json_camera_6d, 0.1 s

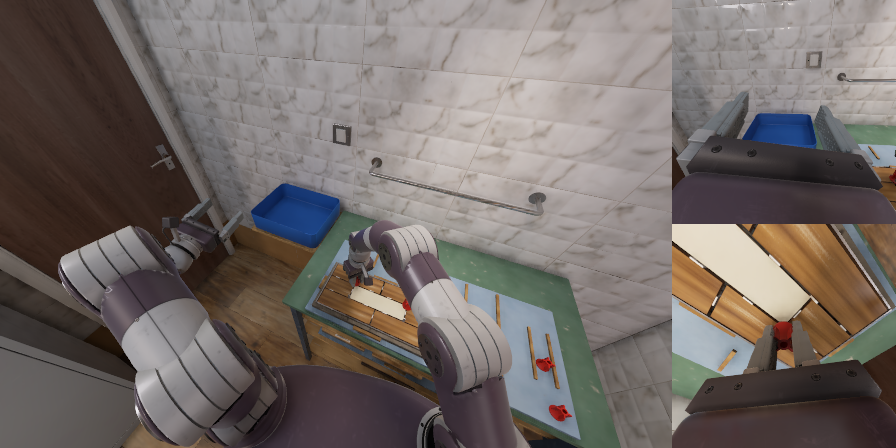R 77 213 843, 0 72 70, -90 30 -31, 25. L -327 -39 649, 34 -71 62, 92 37 -8, 94. Base. Camera 826, 0 -72 -70
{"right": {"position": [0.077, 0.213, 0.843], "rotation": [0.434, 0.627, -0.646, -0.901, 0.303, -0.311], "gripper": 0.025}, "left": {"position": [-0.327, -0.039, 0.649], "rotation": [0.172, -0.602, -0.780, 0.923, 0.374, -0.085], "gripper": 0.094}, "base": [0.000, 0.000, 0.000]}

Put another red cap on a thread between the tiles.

{"right": {"position": [0.075, 0.214, 0.844], "rotation": [0.271, 0.669, -0.692, -0.963, 0.190, -0.194], "gripper": 0.000}, "left": {"position": [-0.327, -0.039, 0.650], "rotation": [0.173, -0.602, -0.780, 0.923, 0.375, -0.084], "gripper": 0.094}, "base": [0.000, 0.000, 0.000]}
